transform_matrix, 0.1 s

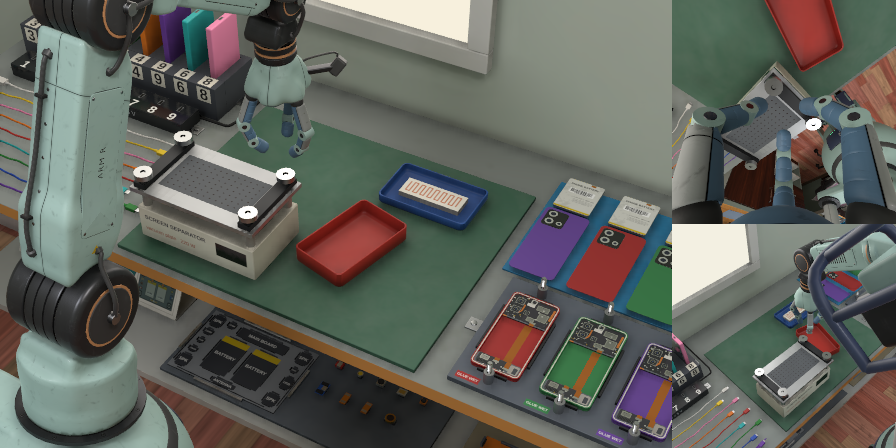R 401 -13 216, 0 0 -100, -96 -28 0, 39, tips 0 -28 147, 24 14 146, -24 13 146. Base. Camera -679 -787 1222, 63 40 -66, 52 -85 -2
matrix: 0.284 -0.959 0.004 0.401 -0.959 -0.284 0.001 -0.013 0.000 -0.004 -1.000 0.216; gripper: 0.039; thumb: 0.000 -0.028 0.147; index: 0.024 0.014 0.146; middle: -0.024 0.013 0.146
base: 0.000 0.000 0.000

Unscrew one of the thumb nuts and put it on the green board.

matrix: 0.182 -0.983 0.013 0.402 -0.983 -0.182 0.001 -0.014 0.001 -0.013 -1.000 0.205; gripper: 0.040; thumb: 0.000 -0.028 0.146; middle: -0.024 0.014 0.146
